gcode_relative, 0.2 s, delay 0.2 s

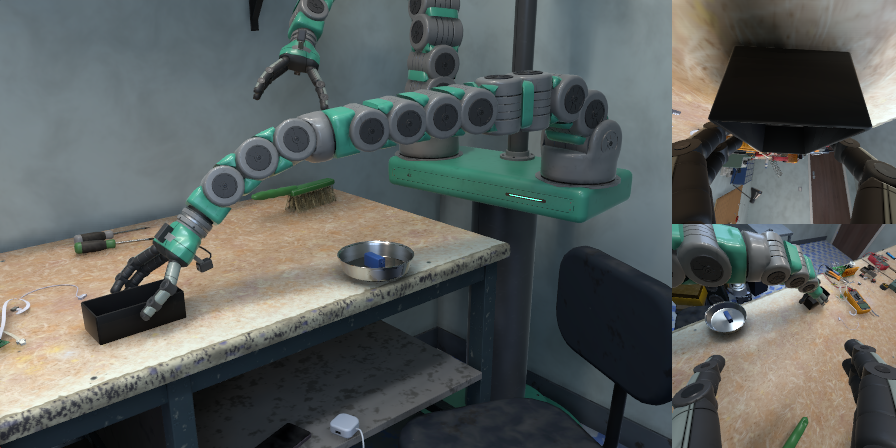R 527 -226 316, 61 39 -69, 70 -67 24, 126, tips 0 -75 146, 12 74 147, -12 74 147. L 1010 -87 42, 73 -9 -67, 12 99 -1, 93, tips 0 56 145, 12 -54 147, -12 -54 147. Camera 1460 868 491, -66 -68 -31, -71 70 -3

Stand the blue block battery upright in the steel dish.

T1 G91 G1 X-0.3 Y-0.9 Z0.0
T2 G91 G1 X-20.2 Y3.9 Z28.7 A-0.2 B0.2 C0.0 S70.4
T2 M100 (thumb) 0.0 -9.6 0.0
T2 M100 (index) 0.0 9.1 0.0
T2 M100 (middle) 0.0 10.1 0.0
